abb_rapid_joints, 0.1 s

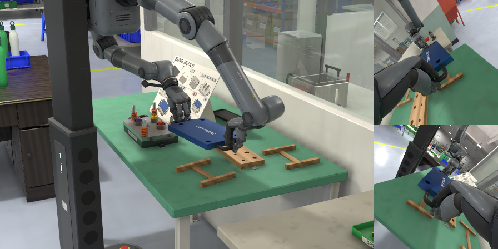R joints 13 78 -95 40 -1 88 9, 202 -584 157, -1 22 -98, 0 98 22, 4, tips 17 37 123, 24 57 124, 6 58 124, -14 43 56. L joints 15 6 -86 93 17 -39 -2, 205 -262 156, -1 -21 -98, 1 98 -21, 4, tips 17 -40 123, 25 -60 125, 6 -61 124, -14 -43 56. Torso joints 926. Base. Camera -883 -1887 828, 54 78 -33, 82 -57 -1
T_ROB_R: MoveAbsJ [12.9,78.4,-95.2,40.5,-1.4,87.7,8.9], vmax, fine, tool0;
T_ROB_R: g_MoveTo 4.2;
T_ROB_R: Set_thumb [17.2,36.8,122.8];
T_ROB_R: Set_index [24.4,57.4,124.1];
T_ROB_R: Set_middle [5.6,57.6,124.3];
T_ROB_R: Set_ring [-13.6,43.0,56.0];
T_ROB_L: MoveAbsJ [15.4,6.2,-85.6,93.3,17.0,-38.7,-2.0], vmax, fine, tool0;
T_ROB_L: g_MoveTo 4.1;
T_ROB_L: Set_thumb [17.1,-39.6,123.0];
T_ROB_L: Set_index [24.7,-59.7,124.5];
T_ROB_L: Set_middle [5.6,-60.5,124.3];
T_ROB_L: Set_ring [-13.6,-43.2,56.2];
Set_torso [926.3];
Set_base [0.0,0.0,0.0];

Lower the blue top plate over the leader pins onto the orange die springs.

T_ROB_R: MoveAbsJ [13.3,84.0,-93.3,52.6,-2.7,81.0,11.3], vmax, fine, tool0;
T_ROB_R: g_MoveTo 0.0;
T_ROB_R: Set_thumb [22.5,64.8,109.8];
T_ROB_R: Set_index [23.5,43.3,118.4];
T_ROB_R: Set_middle [5.6,44.1,117.3];
T_ROB_R: Set_ring [-13.5,43.1,55.9];
T_ROB_L: MoveAbsJ [17.3,11.4,-84.7,98.3,20.3,-38.9,-3.3], vmax, fine, tool0;
T_ROB_L: g_MoveTo 0.0;
T_ROB_L: Set_thumb [22.6,-68.8,108.8];
T_ROB_L: Set_index [23.8,-45.2,118.8];
T_ROB_L: Set_middle [5.6,-47.3,118.0];
T_ROB_L: Set_ring [-13.5,-43.2,56.1];
